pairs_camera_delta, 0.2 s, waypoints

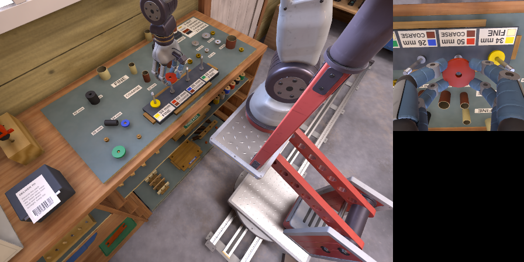R -100 -206 697, -1 50 87, -67 64 -38, 31, tips 19 -23 146, 18 24 146, -18 25 146, -18 -24 146. Base. Camera 1444, 1 -49 -87

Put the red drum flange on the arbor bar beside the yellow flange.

position x=+0 y=+4 z=+6 rotation rx=+0.2 ry=+0.5 rz=+0.4 grip=-14 thumb thumb_x=-1 thumb_y=+11 thumb_z=-4 index index_x=+0 index_y=-18 index_z=-6 middle middle_x=+0 middle_y=-17 middle_z=-5 ring ring_x=+0 ring_y=+19 ring_z=-6 | base forward=+0 left=+0 turn_left=+0.0
